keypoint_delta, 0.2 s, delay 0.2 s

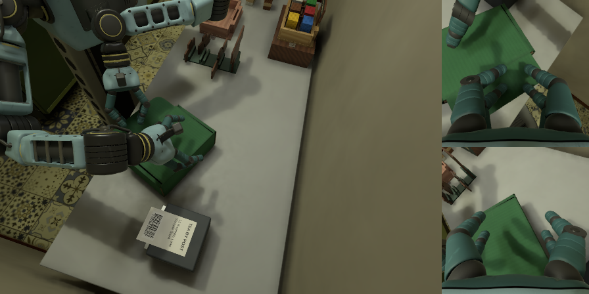R -53 529 312, 52 67 52, 46 30 -84, 94, tips 19 -55 131, 19 55 131, -19 55 131, -19 -55 131. L -198 539 380, 14 80 -59, -94 -9 -34, 26, tips 19 21 132, 19 -21 131, -19 -22 131, -19 21 131. Base. Camera 653, 6 87 49, 100 -7 0

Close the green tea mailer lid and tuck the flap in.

R526523521486500507505499506t500500500i500501499m500500500r500500500 L500500500500500500499501500i500500500m500500499r500500500
